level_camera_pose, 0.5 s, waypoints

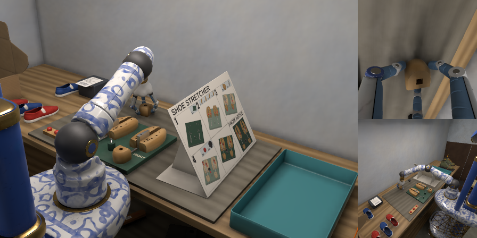R -132 717 1520, 8 97 21, 77 -19 61, 54, tips 0 -35 146, 30 17 147, -30 18 146. Base. Camera 754, 1 45 89, 100 -3 0
R467679630508597521577481561054t500500500i500500500m500500500 B500500500

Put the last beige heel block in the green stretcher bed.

R467679630508597521577481561035t500508499i490495497m509495498
